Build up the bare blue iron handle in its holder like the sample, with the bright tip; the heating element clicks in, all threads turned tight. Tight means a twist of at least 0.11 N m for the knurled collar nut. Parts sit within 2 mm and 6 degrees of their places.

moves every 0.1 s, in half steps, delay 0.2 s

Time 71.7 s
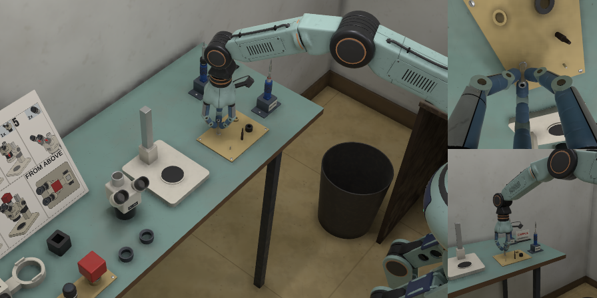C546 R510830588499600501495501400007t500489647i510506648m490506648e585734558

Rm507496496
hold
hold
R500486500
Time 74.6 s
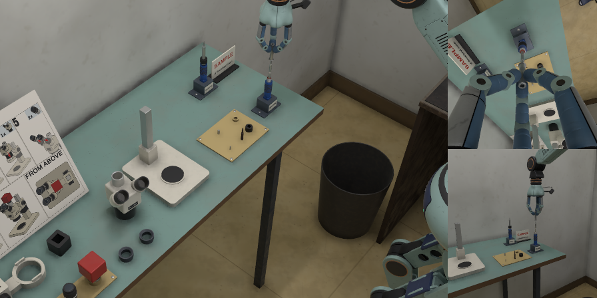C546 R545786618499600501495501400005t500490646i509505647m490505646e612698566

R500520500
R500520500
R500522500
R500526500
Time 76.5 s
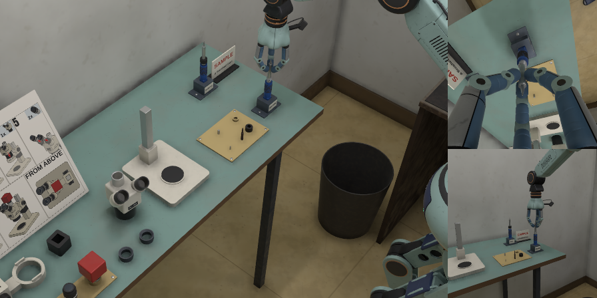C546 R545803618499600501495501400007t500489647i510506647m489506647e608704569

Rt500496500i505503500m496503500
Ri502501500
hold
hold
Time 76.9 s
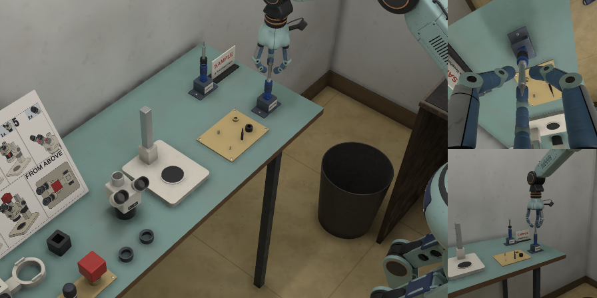C546 R545803618499600501495501400022t500481646i517510646m483510646e608704569

R500486500t500494500i505503500m495503500
R500472500
R500456500500502500500
R498448498500504500500
R491452484500504500500
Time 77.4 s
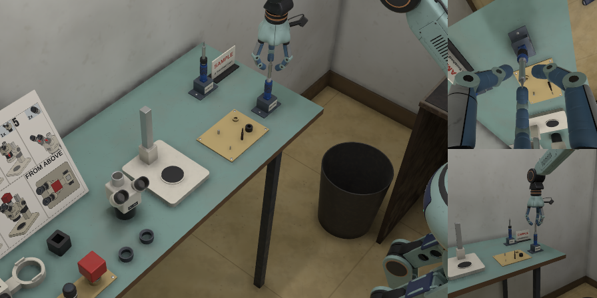C546 R545799618499600501495501400031t500476646i520512646m479512646e609702568

R483468464498504500500
R471488445498506500500
R462512430500506498500
R460542428500506498500
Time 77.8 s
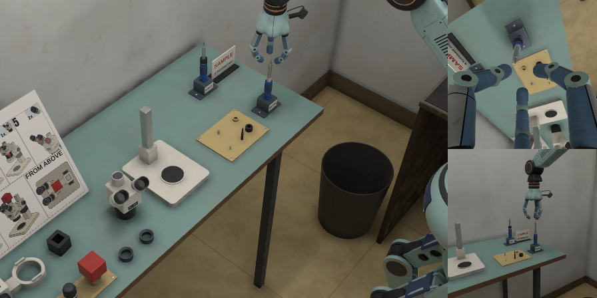C546 R543790613499600500491500400034t500475646i522512646m478513646e610699565

R466564438500506500500
R474578451500506502500
R479590463500506500500
R485598474500506500500
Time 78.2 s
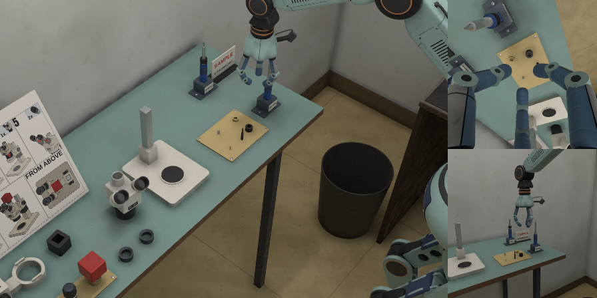C546 R535800598500600501487501401034t500475646i522512646m478513646e605701560

R489598483500506502500
R494584491500504502500
R497566495500504500500
R498548498500504500500
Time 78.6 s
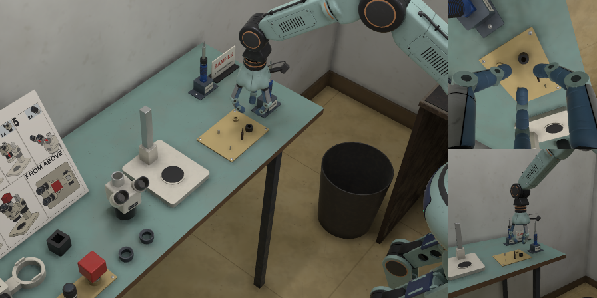C546 R532821593500600501482500402034t500475646i522512646m478513646e598709560

R498528500500504502500
R500512500
hold
hold
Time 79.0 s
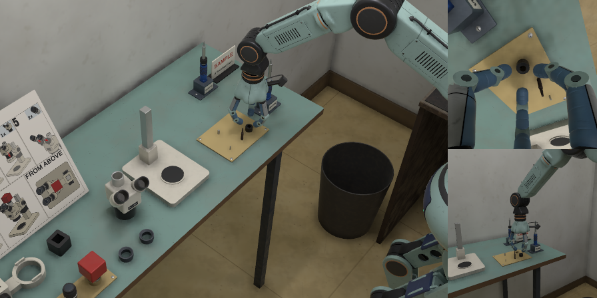C546 R531830593499600500480500402034t500475646i522512646m478513646e595715561

hold
R500508502
R498516500
R498526500
R498530500
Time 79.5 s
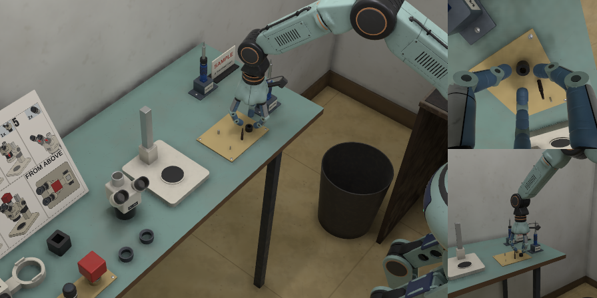C546 R531831593499600500480500402034t500475646i522512646m478513646e595716561

R500526500
R500518500
hold
hold
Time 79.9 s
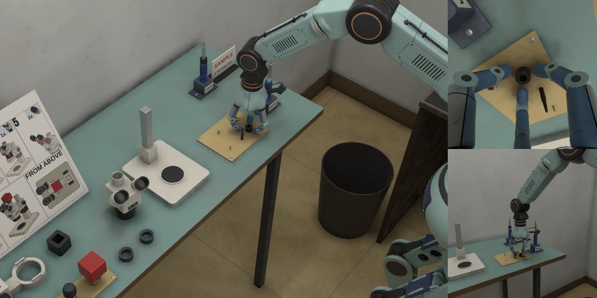C546 R531837593499600500480500402034t500475646i522512646m478513646e593719562

Rt500505500i496498500m504498500
hold
Ri496498500
Rt500505500i496498500m504498500
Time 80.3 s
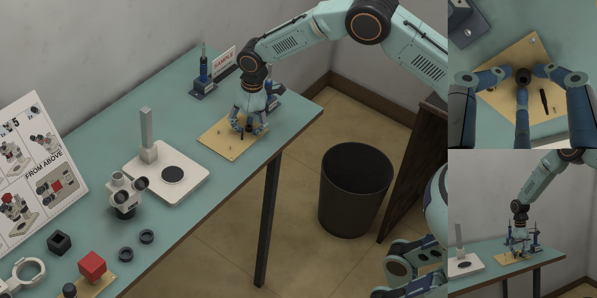C546 R531837593499600500480500402030t500477646i520512646m479512646e593720562

Ri496498500m504498500
Rt500504500i496498500m504498500
Rt500505500i496497500m504497500
Rt500499500i501500500m504497500
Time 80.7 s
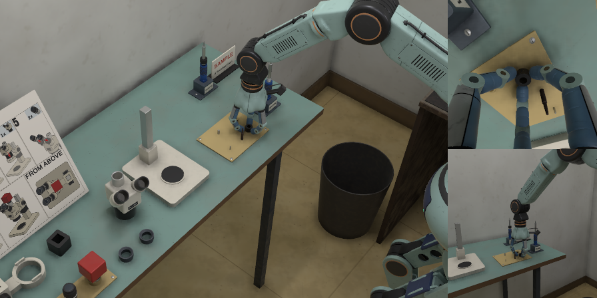C546 R531837593499600500480500402021t500482647i517510647m483510646e593720562

Rt500502499i497498499m503498499
Rt500505497i493496496m507496496
Ri492496496m506497496
Rt500505498i494497497m504498497
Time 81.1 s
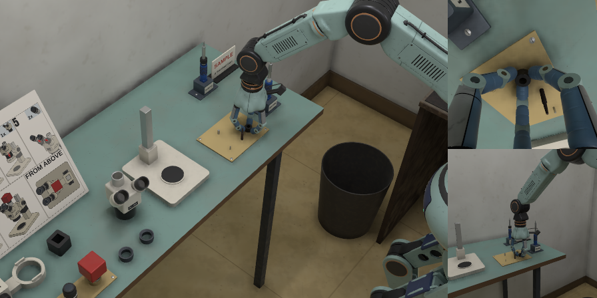C546 R531837593499600500480500402018t500483647i515509647m486508647e593720562

hold
hold
R500488500500492500500
R500472500500482500500m505497497
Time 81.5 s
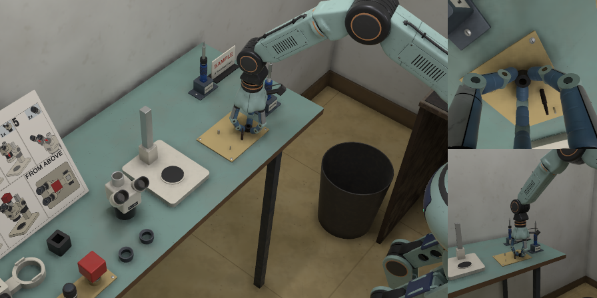C546 R531838593499600500480500402016t500484646i514508646m486508646e593720562

R502446500500478500500
R503426503500476500500i494496497m506497498
R506410509500472500500
R509406514500468498500t500505498
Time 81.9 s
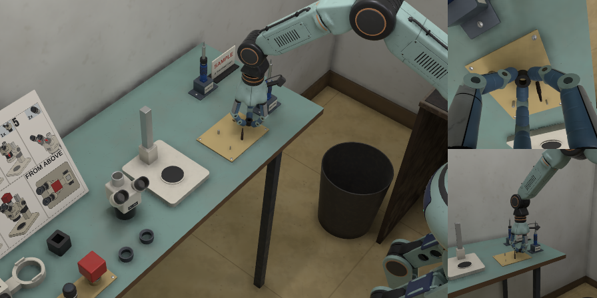C546 R531829593499600500492500400016t500484646i514508646m486508645e594716561

R514406521500466498500i493496497m506496497
R516410530500466500500t500506497i492496496m507496496
R520414539500466500500
R527420547500464500500m507496497
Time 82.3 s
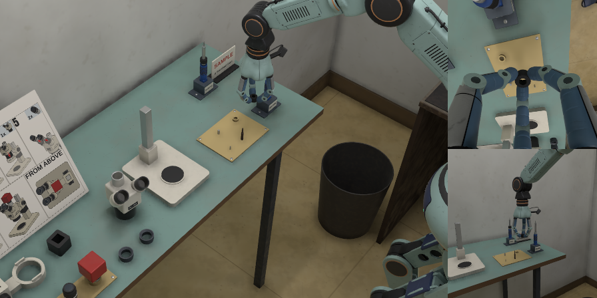C546 R534809597499600501516501401016t500485646i514508646m486508646e601706560

R531430556500466498500
R534444562500468498500
R530464560500472500500
R528480553500474500500
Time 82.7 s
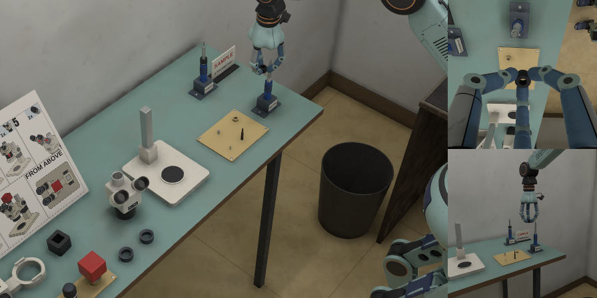C546 R540793607499600501541501409016t500485646i514509646m486508646e608699562

R519496535500478500500
R510504521500480500500
hold
hold
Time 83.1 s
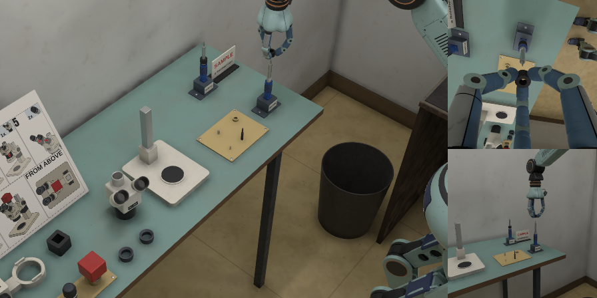C546 R545789617499600500558501418016t500485646i514509646m486508646e611699566

hold
R500508500
R500518502
R500526502
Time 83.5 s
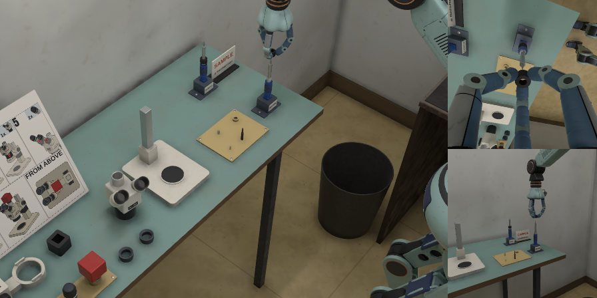C546 R545789618499600501560501420016t500485646i514509646m486508646e611699567

R500528502
R500528502
R500522502
R500518500
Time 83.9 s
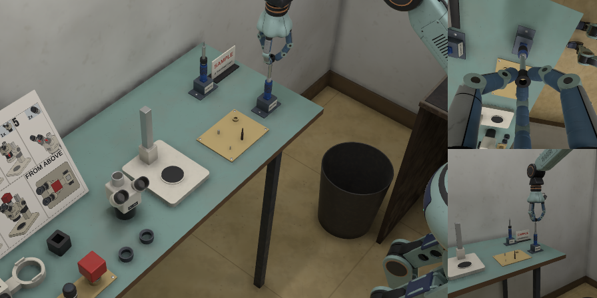C546 R545795618499600500560501420016t500485646i514509646m486508646e610701568

R500518500
R500516500
R500512500t500505498i493495497m508496496
R500506500
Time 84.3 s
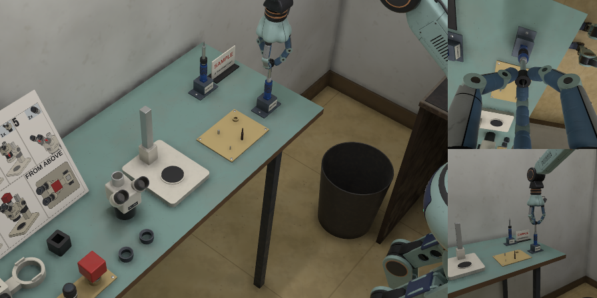C546 R545799618499600500560501420016t500485646i514509646m486508646e609703568

hold
hold
R500510500t500507497i491494495m509495495
R500522498t500511495i485491491m514491492
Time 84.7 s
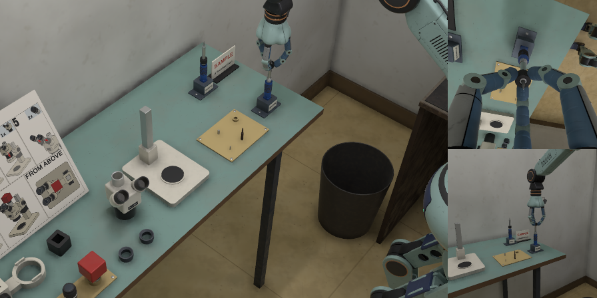C546 R545800618499600501560501420016t500485646i514508646m486509646e609703569

R500532498t500513494i483490490m515490491
R498534500i483491490
R500532500m515491491
R500528500
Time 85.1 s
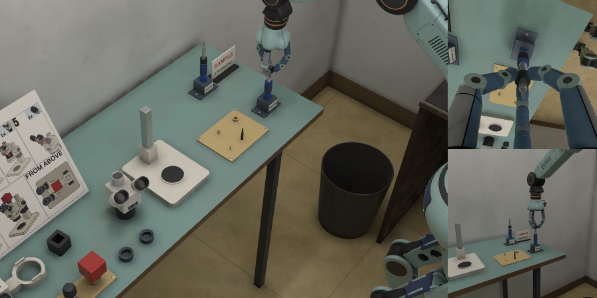C546 R545805618499600500560501420015t500485646i514507646m487508645e608705569

R500522498
R500514500500502500500
R500506500500522500500
R500504500500548500500
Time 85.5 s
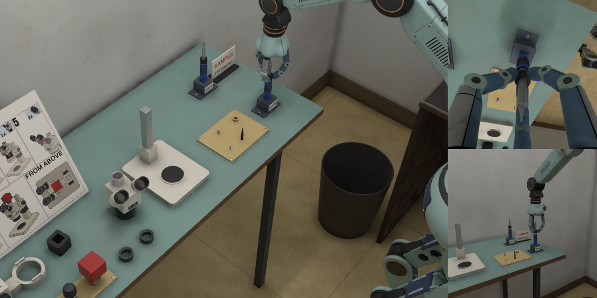C546 R545811618499600500560501420015t500485646i514508646m487508645e606707570

R500504500500576500500
R500504500500598500500
R500504500498610500500
R500504500498612500500
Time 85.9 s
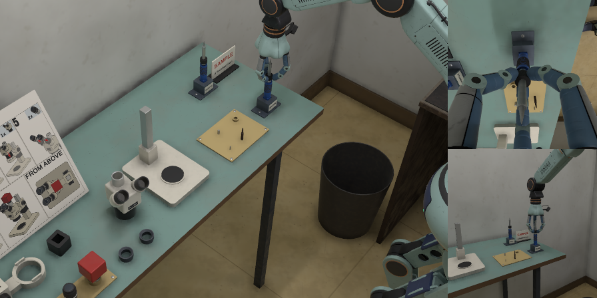C546 R545811618499600501521501402014t500485646i514507646m487508645e606707570

R500504500498614500500
R500504500498612500500
R500504500498612500500
R498504500500610500500
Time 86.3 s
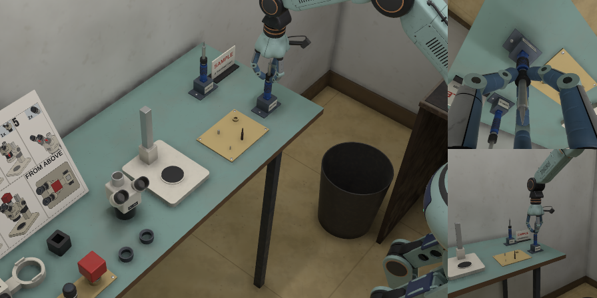C546 R545811618499600501442500419014t500485646i514507646m487508645e606707570

R498504500500612500500
R500502500498612500500
R500502500498612500500
R500502500498612500500
